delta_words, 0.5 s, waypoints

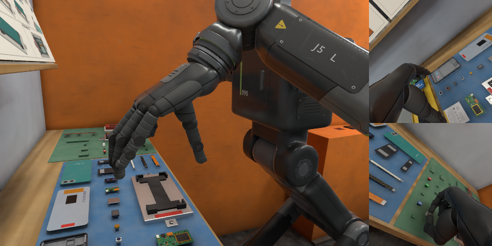R -151 278 899, -4 100 1, -96 -3 -28, 0, tips 18 36 106, 19 56 108, 6 45 63, -10 41 56, -22 41 51. L -28 129 323, 0 100 0, 95 0 30, 96, tips 15 12 123, 21 -106 124, 4 -106 125, -13 -107 122, -28 -104 102. Base. Camera 316, 1 23 97, 100 -3 0

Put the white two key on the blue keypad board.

R left 86 up 14 away 115 tipaway 7 cw 1 tipright 4t500505498i501495498m500501499r500502499l500500500 L right 0 tipaway 0 B500500500
